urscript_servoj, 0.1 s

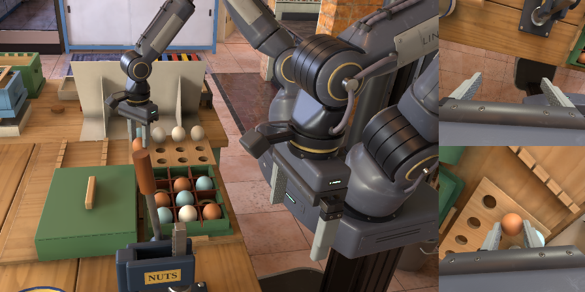R joints 27 38 10 101 -40 41 -26, 450 -344 64, 0 0 -100, 60 -80 0, 40. L joints 4 -3 -2 117 -22 65 3, 327 302 269, 0 0 -100, 0 -100 0, 110. Torso joints 526. Base. Camera 593 659 631, -32 -81 -50, -94 33 6
servoj([0.4764, 0.6718, 0.1766, 1.7617, -0.7007, 0.7170, -0.4490]) # right
rq_move(162) # right
servoj([0.0763, -0.0486, -0.0382, 2.0457, -0.3867, 1.1334, 0.0492]) # left
rq_move(0) # left
set_torso([0.526])
set_base([0.000, 0.000, 0.0000])

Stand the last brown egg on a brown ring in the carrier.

servoj([0.4754, 0.6297, 0.1946, 1.7676, -0.6757, 0.7554, -0.4656]) # right
rq_move(171) # right
set_base([0.000, 0.000, 0.0002])
